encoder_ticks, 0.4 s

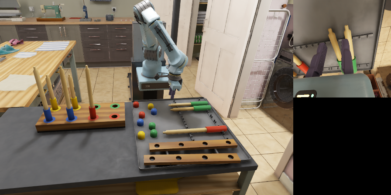R joints 25 38 45 111 -60 59 -62, 530 35 967, 0 -11 -99, -100 -1 0, 31. Torso joints 546. Base. Camera 1456 -221 1478, -86 11 -49, 12 99 1
2335,2485,2559,3307,1369,2722,1347,31,546,0,0,2048

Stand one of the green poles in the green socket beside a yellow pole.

2355,2538,2669,3342,1485,2584,1418,31,546,0,0,2048
